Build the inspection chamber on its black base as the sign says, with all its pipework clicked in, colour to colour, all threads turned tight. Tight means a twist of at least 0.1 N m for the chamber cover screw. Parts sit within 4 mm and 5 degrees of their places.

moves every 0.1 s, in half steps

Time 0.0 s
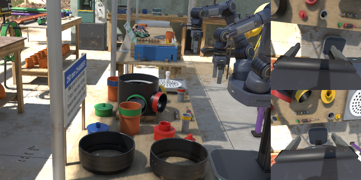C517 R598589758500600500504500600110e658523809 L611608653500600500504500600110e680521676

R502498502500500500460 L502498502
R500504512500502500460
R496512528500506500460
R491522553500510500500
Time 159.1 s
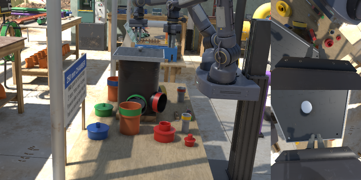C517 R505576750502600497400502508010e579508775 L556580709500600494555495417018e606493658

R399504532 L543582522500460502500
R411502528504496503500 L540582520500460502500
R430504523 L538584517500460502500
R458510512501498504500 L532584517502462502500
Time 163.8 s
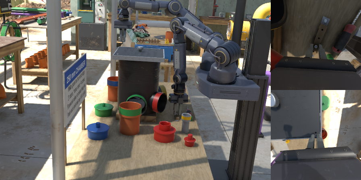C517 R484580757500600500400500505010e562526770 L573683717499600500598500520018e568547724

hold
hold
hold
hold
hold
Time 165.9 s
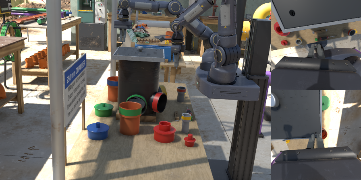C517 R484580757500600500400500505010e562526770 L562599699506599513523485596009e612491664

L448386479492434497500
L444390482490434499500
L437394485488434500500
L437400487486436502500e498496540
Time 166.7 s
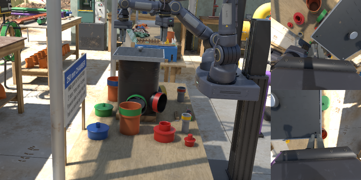C517 R484580757500600500400500505010e562526770 L541567694501600502445499584009e615491670

L482540498496470501500
L490558499498476502500
L496558499498484500500
L500542500500490500500
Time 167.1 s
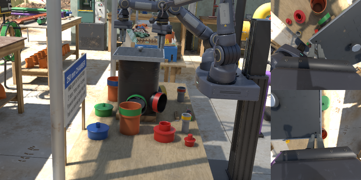C517 R484580757500600500400500505010e562526770 L539578693500600500433500574009e611492676

L502522498
hold
hold
L502498500
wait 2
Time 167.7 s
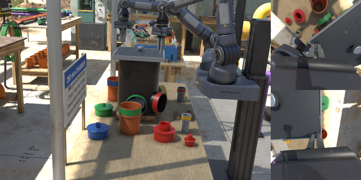C517 R484580757500600500400500505010e562526770 L539580693500600500432500574009e610492677

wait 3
R504510499 L502510502
R504520499502500500500 L502520502
R504522501 L502522502
R502516500 L502516502500500502500
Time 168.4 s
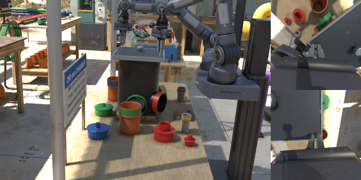C517 R484583757500600500400500505010e562525770 L538583694500600500432500574009e609492678

R502514500 L502514500
R502514500 L502514500
R502514500 L502514500
R504514501 L502514500
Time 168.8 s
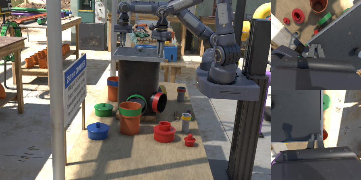C517 R484586757500600501400500505010e562526771 L538586694500600500432500574009e608493679

R504508501
hold
R502498500
hold
R502498500500500500510 L502500500500500500510
R502498500
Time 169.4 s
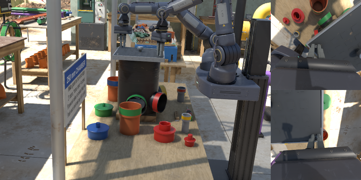C517 R484587757500600501400500505010e562526771 L538587694500600500432500574009e608493680

hold
L502498500
hold
hold
R502502500 L502502498
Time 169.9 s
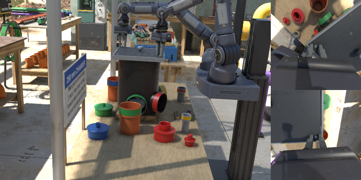C517 R484587757500600500400500505020e562526771 L538587694500600500432500574019e608493680

R502506502 L502504498
L502504498
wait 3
R502498500500500500481 L502498500500500500481
hold
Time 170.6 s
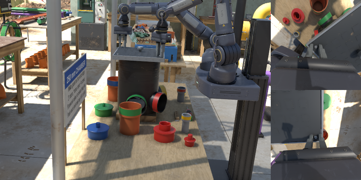C517 R484588757500600500400500505020e562526771 L538588694500600500432500574019e607493680

hold
hold
hold
hold
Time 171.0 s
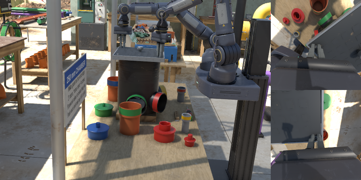C517 R484588757500600500400500505010e561526771 L538588694500600500432500574009e607493680

R502498500500524500500 L502500500500522500500
R502498500500566500500 L502500500500560500500
R502498500500598500500 L502500500500590500500
R502500500500612500500 L502500500500602500500e488500472
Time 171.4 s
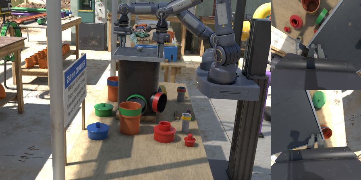C517 R484588757500600500409500542009e561526770 L538588694500600500462500593009e606493676

R502500500500616500500 L502500500500604500500
R502500500500616500500 L502500500500604500500
R502500500500612500500 L502500500500602498500
R502500500500614500500 L502500500500604498500
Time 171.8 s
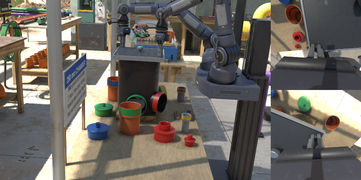C517 R484588757501600500468500595009e562526767 L538588694500600500534500594009e604493670

R502500500502616500500 L502500500500604500500
R502500500502614500500 L502500500500602500500
R502500500502616500500 L502500500500604500500e492504485
R502500500500616502500 L502500500500604500500
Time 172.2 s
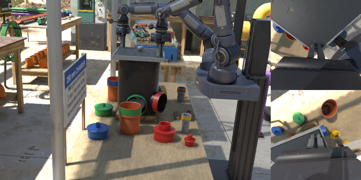C517 R484588757501600500547500588009e562525764 L538588694500600500588500547009e602493665

R502500500500616502500 L502500500500604500500
R502500502500614500500 L502500500500604500500
R502500502500616500500 L502500500500606498500
R502500502502614500500 L502500500500604498500
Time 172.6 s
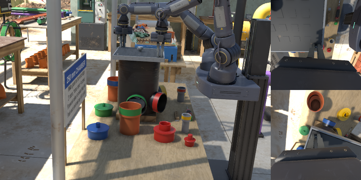C517 R484588757500600500597500526009e562525761 L538588694500600500597500475009e601494661

R502500502502612500500 L502500500500602500500
R502500502500614500500 L502500500500602500500e493502491
R502500502500616500500 L502500498500604500500
R504500503502614500500e499508478 L502500498500604500500
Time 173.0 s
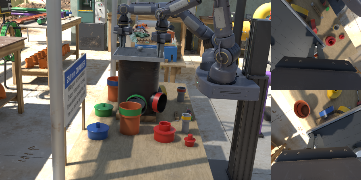C517 R484588757500600500586500448009e563526758 L538588694500600500555500417009e599495658

R504500503502612500500 L502500498500602498500
R504500501502616500500 L502500498500604498500
R502500500500592500500 L502500500500582500500
R502500500500548500500 L502500500500542500500
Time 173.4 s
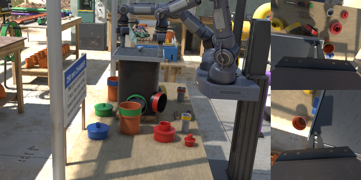C517 R484588757500600500528500404009e563527755 L538588694500600500491500400009e598496655

hold
hold
hold
R502500500500500500510 L502500500500500500510
R502500500500500500508 L502500500500500500508
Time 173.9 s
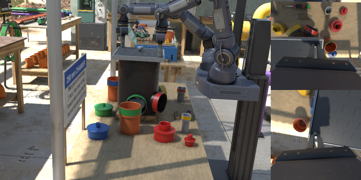C517 R484589757500600500521500402009e563527755 L538588694500600500485500401009e598496655

hold
hold
hold
hold
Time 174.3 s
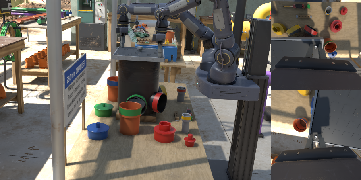C517 R484589757500600500521500402017e562527755 L538588694500600500486500401017e598496655

R504498501500476500500 L502498500500476500500
R504498501500432500500 L502498500500436502500
R504496501500400500500 L502496500500402502500
R502494500500388500500 L504494501500390500500e507494521
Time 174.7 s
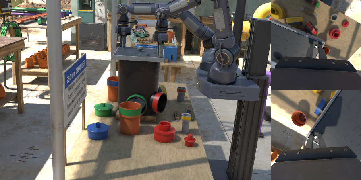C517 R484588757500600500566500425017e563526756 L538588694500600500534500406017e599495656

R502494500500386500500 L502494500500388500500
R502498500500386500500 L502498502500390500500
R504498501500386500500 L502500500500388500500
R504498501498386500500 L504500501500390500500
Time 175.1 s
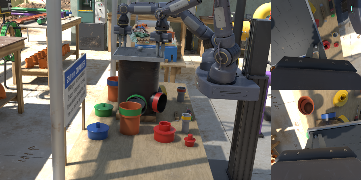C517 R484588757500600501600500495017e563525759 L538588694500600501591500458017e600494660

R502498500498386500500 L504498501498390502500
R502500502500388500500 L502498500498390502500
R502498502500388500500 L502498500500390500500e506496527
R502498500500386500500 L502498500500390500500
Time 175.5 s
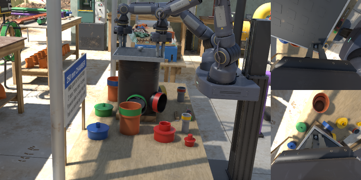C517 R484588757500600500573500569017e562525763 L538588694500600500594500534017e602494664

R502498498500386500500 L502498502500390500500
R504500501500386500500 L502500500500390500500
R504500501500388500500 L502500498500390502500
R502498500500386500500 L504500501500388502500
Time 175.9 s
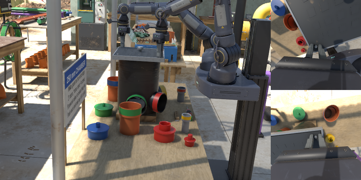C517 R484588757500600500501500600017e562525766 L538588694500600500543500590017e604493668

R502498500500386500500 L504498501500388500500e509498536
R502498500500386500500 L502498500500388500500
R504500501500386500500 L502498500500390500500
R504498501500386500500 L502500500500390500500
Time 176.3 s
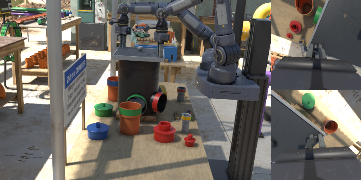C517 R484588757500600500429500570017e562526769 L538588694500600500467500594017e606493675

R502498500500386500500 L502498500500390500500
R502498498500386500500 L502498500500388500500e509506550
R502500498500386500500 L504498501500388500500
R502498500500386500500 L504500501500388502500
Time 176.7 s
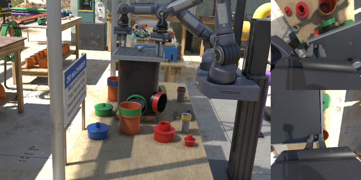C517 R484588757500600500400500508017e561526771 L538588694500600500414500551017e608494684

R502498500500384500500 L502500500500388502500
R502498500500388500500 L502500500500392500500
R502500500500388500500 L502500500500390500500
R502500498500386500500 L502500500500390500500
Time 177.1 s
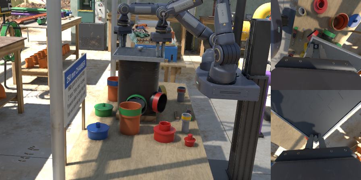C517 R484588757500600500433500426017e561528774 L538588694500600500406500465017e610496695

R504502499500386500500 L502500500500392500500
R504502501500388500500 L502502498500390500500e500532571
R502500500500412500500 L502502498500414500500
R502500498500452500500 L502500500500454500500
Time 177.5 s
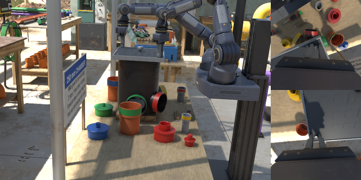C517 R484588757500600500496500400017e560529776 L538588694500600500448500415017e611502708

hold
hold
hold
R504500499500502500483 L502500498500502500483
hold
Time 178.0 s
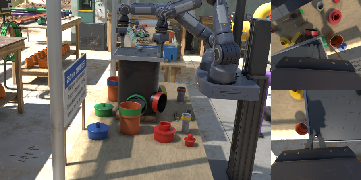C517 R484588757500600500498500400017e560529777 L538588694500600500449500414017e611502708

hold
hold
hold
hold
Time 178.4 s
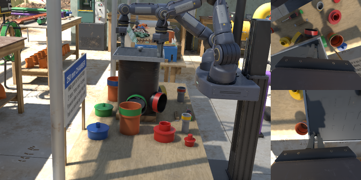C517 R484589757500600500497500400010e560528777 L538588694500600500449500414009e611502708

hold
hold
R502500500500524500500 L504498501500522500500
R502500500500566500500 L504498499500564500500
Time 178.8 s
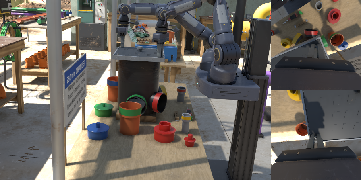C517 R484589757500600500487500401010e560528776 L538588694500600500441500420009e611502708

R502500500500600500500 L504498499500598500500
R502500500500614500500 L502498498500612500500
R502500500500614500500e501496480 L502500498500610500500
R502500500500616500500 L502500498500612500500
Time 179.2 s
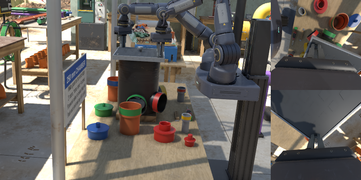C517 R484589757500600500421500439010e561527774 L538588694500600500401500484009e610496695

R502500500500614500500 L502500498500610500500
R500500500500614500500 L502500498500610500500
R500500500500616500500 L502500498500612500500
R500500500500614500500 L502500498500610500500
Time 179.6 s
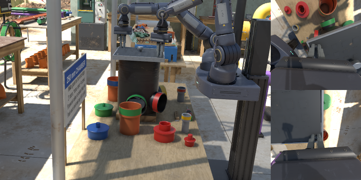C517 R484589757500600500401500515010e561526771 L539588694500600500419500558009e608494683

R500500500500616500500 L500500498500612498500
R500500500500616500500 L500500498500612498500e487498464
R500500500500614500500 L500500498500610500500
R502500500500616500500 L502500500500612500500
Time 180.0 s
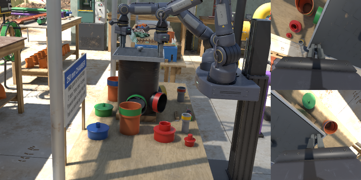C517 R484589757500600500442500582010e562526768 L538588694500600500484500599009e605493675

R502500498500616500500 L502500500500612500500
R502500498500614500500 L502500500500610500500
R500500498500614500500 L504500501500612500500
R500500498500614500500 L504500501500610500500e491502481
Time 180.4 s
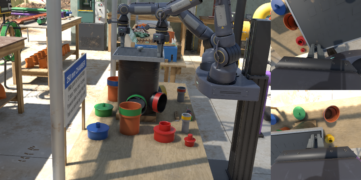C517 R484589757500600500519500598010e562526765 L539588694500600500559500581009e603493668

R502500498500616500500 L504500501500612498500
R502500500500616500500 L502500500500612498500
R502500500500616500500 L502500500500612498500
R502502500500616500500 L502500500500612500500
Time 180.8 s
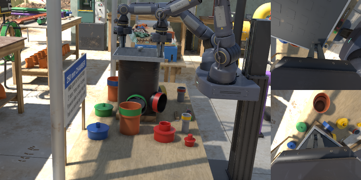C517 R484589757500600500584500554010e562526762 L538588694500600500599500516009e601494664

R502502498500614500500 L504500501500610500500
R502502498500614500500 L504500501500612498500
R502502498500614500500 L504500501500610498500e491504489
R502502500500614500500 L504500501500610498500
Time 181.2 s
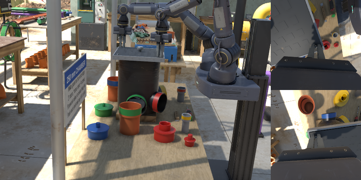C517 R484589757500600500597500476010e562526759 L538588694500600500581500441009e600495660

R502502500500616500500 L504500501500612498500
R502502500500612500500 L504500501500610498500
R502502500500614500500 L504500501500610498500
R502502500500616500500 L504500499500612498500
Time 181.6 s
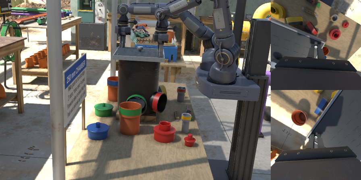C517 R484589757500600500551500414010e562527756 L539588694500600500516500401009e598495656

R502502500500592500500 L504500499500588498500
R502502500500548500500 L504500499500546500500
L502500498500514500500
R502502500500502500500
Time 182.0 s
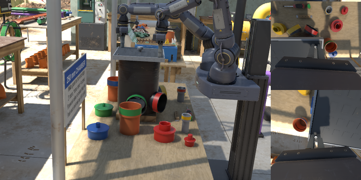C517 R484589757500600500522500402010e562527755 L539588694500600500485500401009e598496655

hold
hold
R502502500500498500510 L504500499500498500510
R502502500500498500508 L504500499498498500508
hold
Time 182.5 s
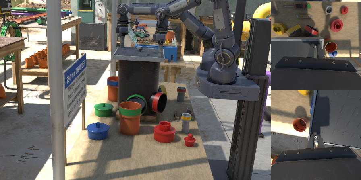C517 R484589756500600500522500402018e562527755 L539589694500600500485500401014e598496655

hold
R501502504500476500500 L502498502500476500500
R501500504500432500500 L502498502500434500500e504496515
R504498503500398500500 L500496500500402500500
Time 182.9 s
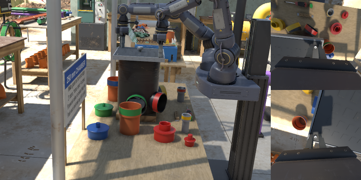C517 R483589757500600500540500408018e562527756 L539589694500600500505500400017e598496656

R504498503500386500500 L502496500500390500500
R502496500500386500500 L502496500500390502500
R502496500500388500500 L502498500500392502500
R504496501500386500500 L502498500500390500500
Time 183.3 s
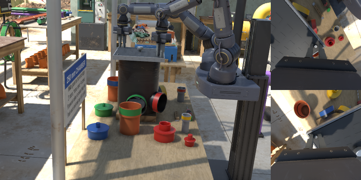C517 R484588757500600500594500465018e562526759 L539588694500600500574500433017e600495658

R504498501500386500500e497502508 L502498500500390500500e507496523
R502498498500386500500 L502498500500388500500
R502500500500386500500 L504500501500388502500
R502498500500384500500 L502500500500388500500
